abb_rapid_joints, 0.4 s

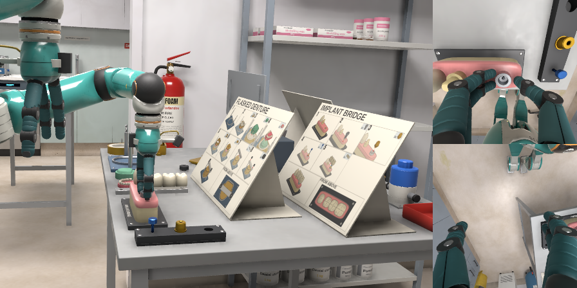R joints 157 83 -80 121 136 -104 -13, 323 -184 256, 0 0 -100, 0 100 0, 126, tips 0 -75 146, 12 74 147, -12 74 147. L joints 124 69 -78 111 -73 91 -13, 469 152 80, 0 0 -100, 13 -99 0, 30, tips 0 24 145, 12 -23 147, -12 -23 146. Torso joints 372. Base. Camera 527 -964 398, 9 98 -18, 100 -8 5
T_ROB_R: MoveAbsJ [157.2,83.0,-80.2,120.8,136.5,-103.6,-12.8], vmax, fine, tool0;
T_ROB_R: g_MoveTo 126.1;
T_ROB_R: Set_thumb [0.0,-74.9,145.6];
T_ROB_R: Set_index [11.5,73.6,146.7];
T_ROB_R: Set_middle [-11.5,73.6,146.7];
T_ROB_L: MoveAbsJ [124.1,69.1,-78.1,111.1,-73.4,90.6,-12.7], vmax, fine, tool0;
T_ROB_L: g_MoveTo 29.6;
T_ROB_L: Set_thumb [0.0,23.7,145.3];
T_ROB_L: Set_index [11.5,-22.8,146.9];
T_ROB_L: Set_middle [-11.5,-23.1,146.4];
Set_torso [371.7];
Set_base [0.0,0.0,0.0];

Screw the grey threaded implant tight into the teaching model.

T_ROB_R: MoveAbsJ [157.2,83.0,-80.2,120.9,136.4,-103.6,-12.8], vmax, fine, tool0;
T_ROB_L: MoveAbsJ [128.0,69.7,-83.5,110.9,-71.8,87.7,36.1], vmax, fine, tool0;
T_ROB_L: g_MoveTo 29.7;
T_ROB_L: Set_thumb [0.0,23.8,145.2];
T_ROB_L: Set_index [11.5,-22.3,146.8];
T_ROB_L: Set_middle [-11.5,-22.3,146.3];
Set_base [-0.1,0.1,0.0];
